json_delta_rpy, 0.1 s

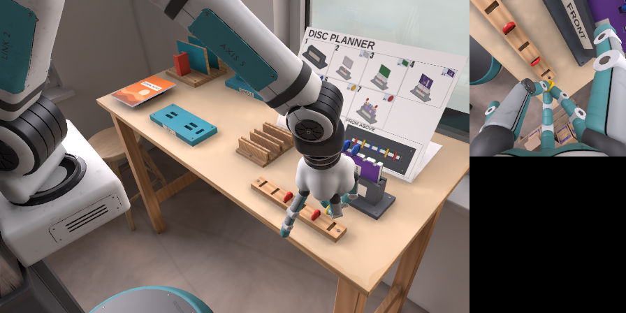R 469 -348 893, 26 1 -97, 7 -100 1, 3, tips 0 -8 146, 100 -33 138, 6 8 146, -6 8 146, -100 -32 139. Camera 70 -624 1395, 44 65 -61, 78 -62 -10

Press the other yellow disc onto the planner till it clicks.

{"arm": {"position": {"x": 13.7, "y": 2.6, "z": 14.3}, "rotation": {"roll": -0.2, "pitch": 1.8, "yaw": 0.0}, "grip": 0.05, "index": {"index_x": -1.7, "index_y": 0.6, "index_z": 1.1}, "little": {"little_x": 2.4, "little_y": 0.6, "little_z": 1.2}}}
